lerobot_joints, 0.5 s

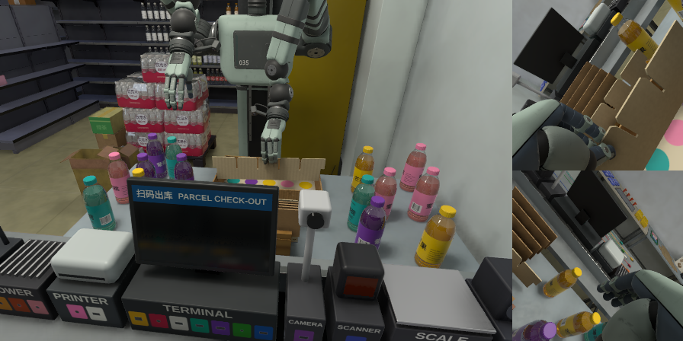R joints 153 22 38 126 43 2 2, 472 -143 254, 0 0 -100, 100 0 0, 81, tips 13 -10 103, 18 89 104, 3 90 105, -11 90 102. L joints 129 -10 25 127 29 42 20, 460 79 85, 16 0 -99, -98 14 -16, 0, tips 14 -37 103, 18 -46 106, 1 -44 104, -10 -43 101. Torso joints 623. Base. Camera 1199 130 468, -86 -10 -49, -12 99 0
{"right_j1.pos": 152.9, "right_j2.pos": 22.1, "right_j3.pos": 38.0, "right_j4.pos": 126.2, "right_j5.pos": 43.1, "right_j6.pos": 2.0, "right_j7.pos": 1.9, "right_grip.pos": 100, "right_thumb_x.pos": 12.5, "right_thumb_y.pos": -10.3, "right_thumb_z.pos": 103.3, "right_index_x.pos": 17.8, "right_index_y.pos": 89.0, "right_index_z.pos": 104.3, "right_middle_x.pos": 3.3, "right_middle_y.pos": 89.6, "right_middle_z.pos": 105.3, "right_ring_x.pos": -10.6, "right_ring_y.pos": 89.9, "right_ring_z.pos": 102.2, "left_j1.pos": 128.6, "left_j2.pos": -10.0, "left_j3.pos": 24.6, "left_j4.pos": 126.8, "left_j5.pos": 28.6, "left_j6.pos": 41.9, "left_j7.pos": 19.6, "left_grip.pos": 0, "left_thumb_x.pos": 14.3, "left_thumb_y.pos": -37.2, "left_thumb_z.pos": 103.2, "left_index_x.pos": 17.9, "left_index_y.pos": -46.3, "left_index_z.pos": 105.6, "left_middle_x.pos": 1.1, "left_middle_y.pos": -43.7, "left_middle_z.pos": 104.3, "left_ring_x.pos": -10.1, "left_ring_y.pos": -42.9, "left_ring_z.pos": 101.1, "t1.pos": 622.7, "forward.pos": 0.0, "left.pos": 0.0, "turn_left.pos": 0.0}

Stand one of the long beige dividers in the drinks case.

{"right_j1.pos": 152.9, "right_j2.pos": 22.1, "right_j3.pos": 38.0, "right_j4.pos": 126.2, "right_j5.pos": 43.1, "right_j6.pos": 2.0, "right_j7.pos": 1.9, "right_grip.pos": 100, "right_thumb_x.pos": 12.5, "right_thumb_y.pos": -10.3, "right_thumb_z.pos": 103.3, "right_index_x.pos": 17.8, "right_index_y.pos": 89.0, "right_index_z.pos": 104.3, "right_middle_x.pos": 3.3, "right_middle_y.pos": 89.6, "right_middle_z.pos": 105.3, "right_ring_x.pos": -10.6, "right_ring_y.pos": 89.9, "right_ring_z.pos": 102.2, "left_j1.pos": 122.0, "left_j2.pos": -10.2, "left_j3.pos": 21.0, "left_j4.pos": 124.2, "left_j5.pos": 24.3, "left_j6.pos": 47.9, "left_j7.pos": 13.3, "left_grip.pos": 0, "left_thumb_x.pos": 17.4, "left_thumb_y.pos": -72.2, "left_thumb_z.pos": 79.2, "left_index_x.pos": 15.2, "left_index_y.pos": -19.8, "left_index_z.pos": 90.4, "left_middle_x.pos": 3.6, "left_middle_y.pos": -34.2, "left_middle_z.pos": 99.7, "left_ring_x.pos": -9.8, "left_ring_y.pos": -41.2, "left_ring_z.pos": 100.3, "t1.pos": 622.7, "forward.pos": 0.0, "left.pos": 0.0, "turn_left.pos": 0.0}
